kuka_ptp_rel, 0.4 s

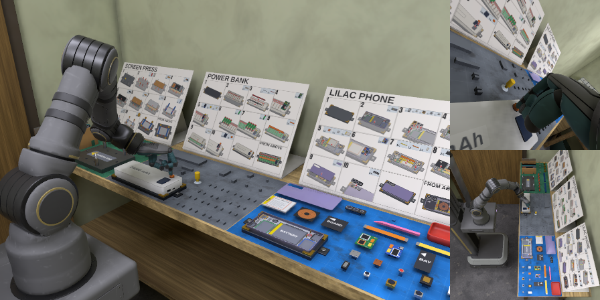R joints -3 32 38 113 -81 77 137, 472 110 51, 20 -24 -95, 60 -73 31, 0, tips 18 37 67, 15 40 104, 5 37 63. Torso joints 489. Base. Camera -184 -594 494, 74 57 -37, 60 -80 -2

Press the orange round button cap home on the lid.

PTP_REL {A1 -0.67, A2 1.75, A3 -0.93, A4 -0.21, A5 -1.16, A6 -0.24, A7 1.39}
